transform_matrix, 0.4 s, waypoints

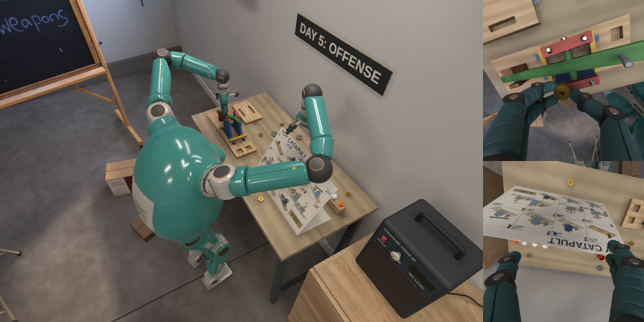R 453 -239 339, 0 0 -100, 0 100 0, 126, tips 0 -75 146, 12 74 147, -12 74 147. L 425 279 177, 2 2 -100, -52 -85 -2, 17, tips 0 17 145, 12 -18 147, -12 -15 146. Base. Camera -309 -760 1204, 42 51 -75, 77 -64 -1
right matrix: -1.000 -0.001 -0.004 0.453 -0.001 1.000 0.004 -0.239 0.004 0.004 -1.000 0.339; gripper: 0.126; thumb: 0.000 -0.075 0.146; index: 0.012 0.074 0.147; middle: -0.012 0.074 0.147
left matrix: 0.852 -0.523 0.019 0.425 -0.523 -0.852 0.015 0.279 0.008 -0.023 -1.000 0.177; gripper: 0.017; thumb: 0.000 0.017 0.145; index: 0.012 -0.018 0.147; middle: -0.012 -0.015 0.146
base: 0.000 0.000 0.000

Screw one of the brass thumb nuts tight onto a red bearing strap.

right matrix: -1.000 0.001 -0.001 0.453 0.001 1.000 0.001 -0.239 0.001 0.001 -1.000 0.338
left matrix: 0.303 -0.953 0.031 0.424 -0.953 -0.303 -0.003 0.280 0.012 -0.029 -1.000 0.177; gripper: 0.002; thumb: 0.000 0.011 0.143; index: 0.012 -0.010 0.144; middle: -0.012 -0.013 0.145
